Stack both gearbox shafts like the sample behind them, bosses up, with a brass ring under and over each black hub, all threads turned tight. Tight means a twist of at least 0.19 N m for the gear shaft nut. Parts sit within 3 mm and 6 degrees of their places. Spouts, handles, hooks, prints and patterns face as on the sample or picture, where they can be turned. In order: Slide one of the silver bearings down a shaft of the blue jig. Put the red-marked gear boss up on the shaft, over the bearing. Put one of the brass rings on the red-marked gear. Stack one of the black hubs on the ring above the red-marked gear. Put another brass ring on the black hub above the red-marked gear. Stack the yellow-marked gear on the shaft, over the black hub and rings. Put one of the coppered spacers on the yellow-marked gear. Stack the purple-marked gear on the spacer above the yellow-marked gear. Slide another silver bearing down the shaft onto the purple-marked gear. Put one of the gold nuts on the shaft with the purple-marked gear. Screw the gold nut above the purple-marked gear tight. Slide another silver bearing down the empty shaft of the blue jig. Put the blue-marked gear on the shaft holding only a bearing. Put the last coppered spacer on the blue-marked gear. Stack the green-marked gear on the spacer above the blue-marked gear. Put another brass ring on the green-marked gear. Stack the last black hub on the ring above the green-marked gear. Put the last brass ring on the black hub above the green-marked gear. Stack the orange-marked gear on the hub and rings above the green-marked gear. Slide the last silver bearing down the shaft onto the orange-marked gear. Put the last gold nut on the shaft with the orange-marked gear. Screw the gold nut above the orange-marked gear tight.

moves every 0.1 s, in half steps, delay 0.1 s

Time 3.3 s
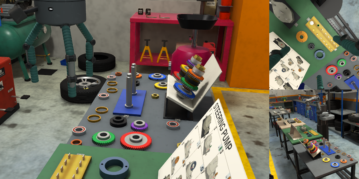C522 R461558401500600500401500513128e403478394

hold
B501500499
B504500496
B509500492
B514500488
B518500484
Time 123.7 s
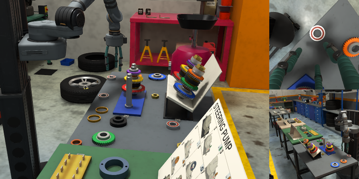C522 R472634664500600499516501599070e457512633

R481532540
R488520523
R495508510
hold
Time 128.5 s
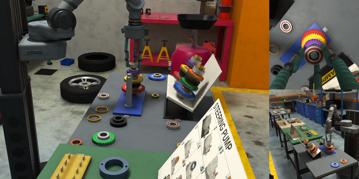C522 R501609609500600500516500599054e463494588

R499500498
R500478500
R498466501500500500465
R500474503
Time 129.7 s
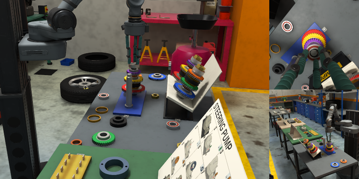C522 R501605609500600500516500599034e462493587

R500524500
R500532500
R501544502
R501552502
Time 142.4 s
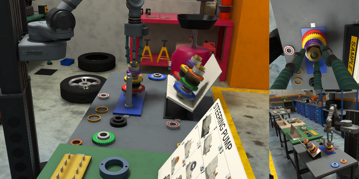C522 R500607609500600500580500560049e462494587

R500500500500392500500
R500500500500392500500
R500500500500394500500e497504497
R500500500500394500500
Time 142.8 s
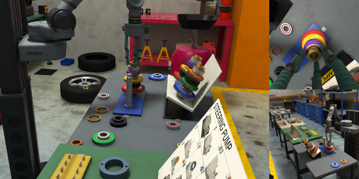C522 R501606609500600500513500599049e462493587

R499500498500394500500
R500500500500394500500
R500500500500394500500
R502500499500394500500
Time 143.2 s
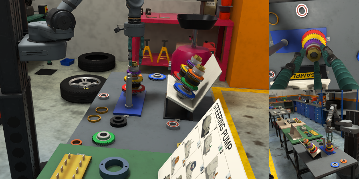C522 R500606609500600500439500579049e461494587

R502500499499394498500
R500500500497394500500
R498500501498392501500
R498502501500394500500
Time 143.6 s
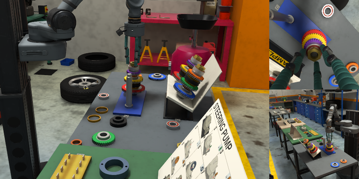C522 R501606609500600499401500512049e462493587

R500502500500394500500
R500500500500392500500
R502500499500396500500e499506496
R500500500500406500500
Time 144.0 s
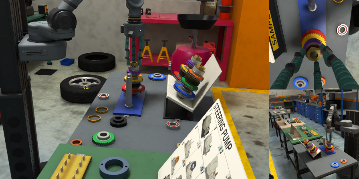C522 R500607609500600500422500438049e462493588

R499500498500424500477
R500500500500456500500
hold
R500500500500498500500
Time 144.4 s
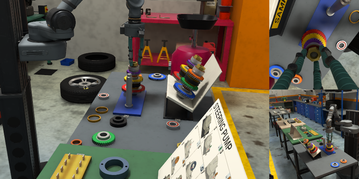C522 R500607609500600500457500410038e462494587

R500500500
hold
hold
R500500500500532500500
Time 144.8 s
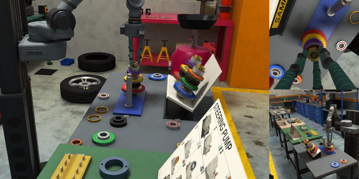C522 R501607609500600500458500409035e462494587

R500500500500564500500
R500500500500586500500
R500500500500600500500
R500500500500606500500
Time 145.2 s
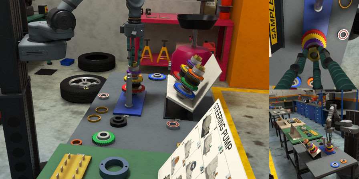C522 R501607609500600500420500441035e462494587

R500500500500606500500
R500500500500608500500e499506498
R500500500500608500500
R500500500500608500500
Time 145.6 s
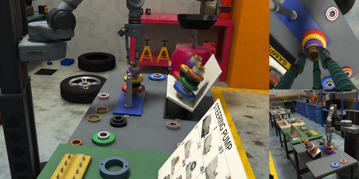C522 R501607609500600500401500516035e462494587

R500500500500606500500
R500500500500606500500
R500500500500606500500
R498500501500608500500
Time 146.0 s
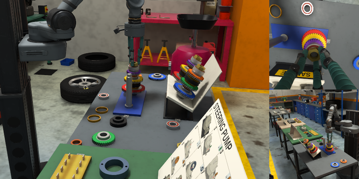C522 R501607609500600500442500581035e462494587

R498500501500608500500
R498500501500606500500e497506497
R498500501500608500500
R498500501500606500500
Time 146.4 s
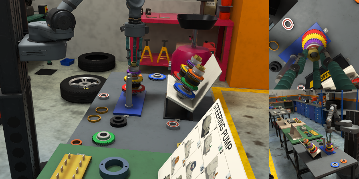C522 R501607609500600499517501599035e462494587

R498500501500608500500
R498500501500608500500
R498500501500606500500
R498500501500606500500
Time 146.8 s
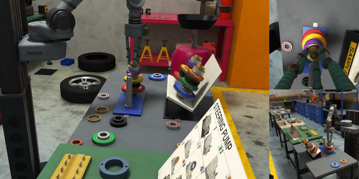C522 R501607609500600500582501557035e462494587

R498500501500608500500
R498500501500608500500
R500500500500608500500e496506495
R500500500500608500500
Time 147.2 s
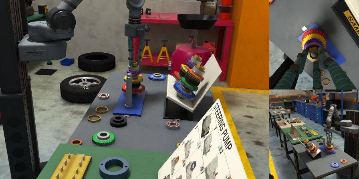C522 R501607609499600500598500481035e462494587

R500500500499604498500
R500500500500594500500
R500500500500576500514
R500500500500544500500
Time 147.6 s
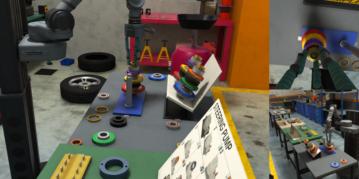C522 R501607609500600500561500421035e461495587

R500500500500516500500
hold
hold
hold
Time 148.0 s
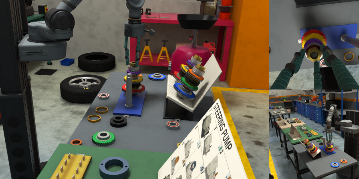C522 R501607609500600500550500413049e462495587

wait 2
R500498500500468500500
R500498500500434500500
R500500500500410500500
R500502500500396500500
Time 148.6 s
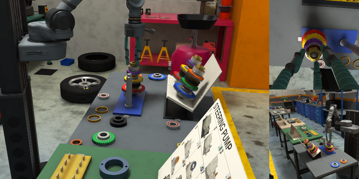C522 R501607609500600500569500427049e462494587

R500500500500390500500
R500500500500390500500
R500500500500390500500
R500500500500388500500
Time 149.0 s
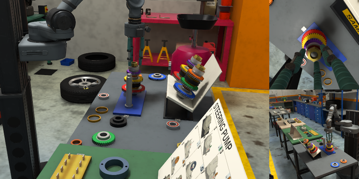C522 R500607609500600500600500507049e462494587

R500500500500390500500
R500500500500392500500e497504497
R500500500500390500500
R500500500500390500500
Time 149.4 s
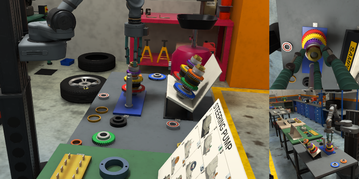C522 R501607609500600500570500571049e462494587

R501500502500388500500
R501500502500388500500
R500500500500390500500
R499500498500392500500
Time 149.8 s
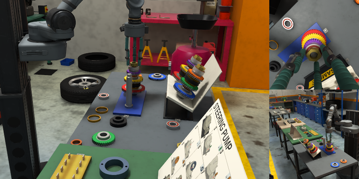C522 R501607609500600500495500600049e462494587

R499500498498390501500
R500500500498390501500
R501500502500388500500
R500500500500392500500
